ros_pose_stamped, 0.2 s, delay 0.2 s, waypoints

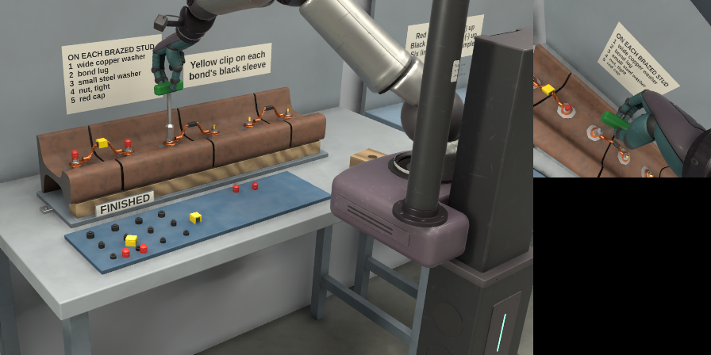R 683 188 1042, -1 0 -100, 99 14 -1, 14, tips 14 32 123, 23 60 124, 5 62 124, -10 43 56, -22 42 51. Base. Camera -712 1003 1539, 71 -57 -41, -61 -79 4
pose: {position: {x: 0.6833, y: 0.1879, z: 1.0422}, orientation: {x: -0.654, y: -0.756, z: 0.004, w: 0.005}}
gripper: {position: 0.0138}
thumb: {thumb_x: 0.0138, thumb_y: 0.0323, thumb_z: 0.1235}
index: {index_x: 0.0231, index_y: 0.0604, index_z: 0.1243}
middle: {middle_x: 0.0049, middle_y: 0.0616, middle_z: 0.1243}
ring: {ring_x: -0.0101, ring_y: 0.0432, ring_z: 0.0557}
little: {little_x: -0.0221, little_y: 0.0420, little_z: 0.0506}
base: {forward: 0.0000, left: 0.0000, turn_left: 0.000}

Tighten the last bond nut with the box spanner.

pose: {position: {x: 0.6848, y: 0.1877, z: 1.0409}, orientation: {x: -0.917, y: -0.398, z: 0.001, w: 0.000}}
gripper: {position: 0.0000}
thumb: {thumb_x: 0.0181, thumb_y: 0.0642, thumb_z: 0.1095}
index: {index_x: 0.0211, index_y: 0.0440, index_z: 0.1180}
middle: {middle_x: 0.0049, middle_y: 0.0469, middle_z: 0.1175}
ring: {ring_x: -0.0102, ring_y: 0.0434, ring_z: 0.0556}
little: {little_x: -0.0217, little_y: 0.0420, little_z: 0.0505}
base: {forward: -0.0006, left: -0.0004, turn_left: 0.000}
